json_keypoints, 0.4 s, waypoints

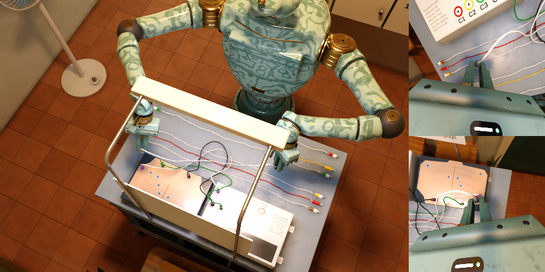R 631 -263 195, 51 6 -86, 34 -93 14, 12. L 478 199 142, 33 4 -94, -57 -79 -23, 13. Base. Camera 989 226 1429, -36 -22 -91, -43 90 -5
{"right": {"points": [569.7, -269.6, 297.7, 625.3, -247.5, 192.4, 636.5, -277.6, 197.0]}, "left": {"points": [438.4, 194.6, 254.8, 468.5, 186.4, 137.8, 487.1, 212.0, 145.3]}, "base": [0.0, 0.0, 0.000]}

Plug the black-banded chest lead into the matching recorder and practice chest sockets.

{"right": {"points": [595.7, -260.1, 245.3, 672.5, -235.8, 155.8, 676.2, -255.9, 155.9]}, "left": {"points": [476.2, 151.1, 232.3, 538.7, 128.2, 132.0, 545.4, 146.9, 133.9]}, "base": [-0.2, 0.0, 0.000]}
